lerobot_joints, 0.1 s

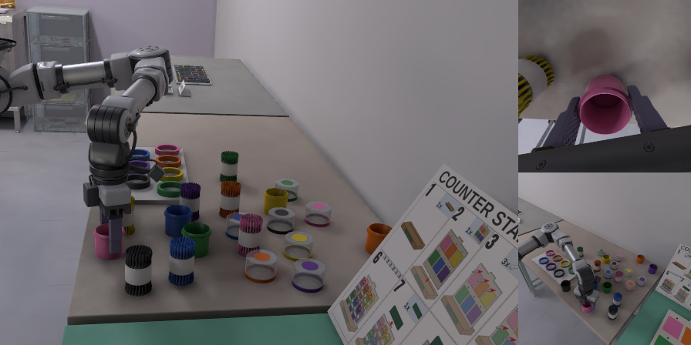R joints 4 101 92 116 81 84 55, 450 -389 32, 0 0 -100, 11 -99 0, 57. Torso joints 546. Base. Camera 327 -1337 544, 37 86 -36, 93 -37 8
{"j1.pos": 3.6, "j2.pos": 100.5, "j3.pos": 92.1, "j4.pos": 115.6, "j5.pos": 81.3, "j6.pos": 83.6, "j7.pos": 55.3, "grip.pos": 51, "t1.pos": 545.6, "forward.pos": 0.0, "left.pos": 0.0, "turn_left.pos": 0.0}

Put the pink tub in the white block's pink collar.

{"j1.pos": 3.0, "j2.pos": 102.4, "j3.pos": 89.1, "j4.pos": 115.3, "j5.pos": 78.3, "j6.pos": 85.5, "j7.pos": 55.9, "grip.pos": 51, "t1.pos": 545.7, "forward.pos": -0.1, "left.pos": 0.0, "turn_left.pos": 0.0}
